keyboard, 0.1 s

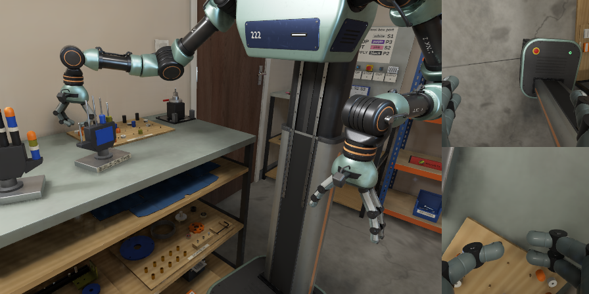R -498 289 906, -10 100 0, -100 -10 1, 22, tips 0 -20 129, 12 19 131, -12 19 131. L 288 349 504, 0 100 0, -64 0 77, 126, tips 0 75 145, 12 -74 147, -12 -74 147. Base. Camera 1226, 1 36 93, 100 -4 0

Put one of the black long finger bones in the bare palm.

R> a4 w21 q1
